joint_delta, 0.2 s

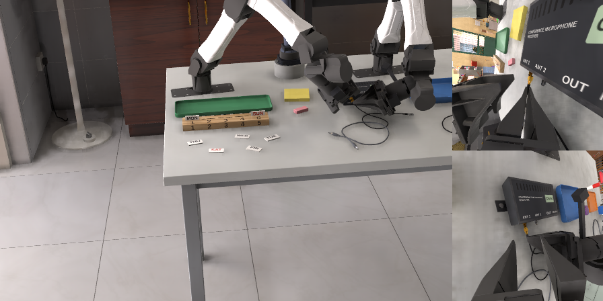R joints 39 39 82 44 46 44, 319 85 839, -28 66 -70, 9 74 67, 46. L joints 7 32 109 50 28 -10, 328 121 807, -19 -87 -46, 5 45 -89, 4. Camera 2025 -494 1624, -87 12 -48, 16 99 -5

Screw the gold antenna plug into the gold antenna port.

L501500500500499498496
